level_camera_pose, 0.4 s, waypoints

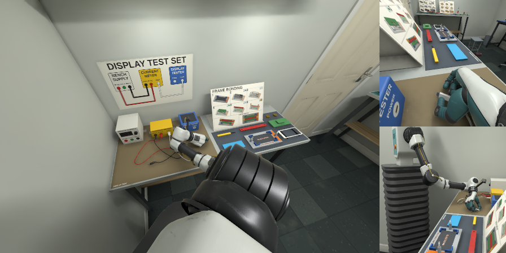R 78 707 558, 16 85 51, 96 -1 -28, 12, tips 17 28 106, 17 66 108, 6 44 74, -10 40 66, -21 40 59. Base. Head -55 46. Camera 706, 0 72 69, 100 0 0
R520677389516585551596499472012t500500500i500500500m500500500r500500500l500500500 B500500500 E500500

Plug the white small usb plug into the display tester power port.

R519677388523593529593488466012i500501500r500500501l500499500
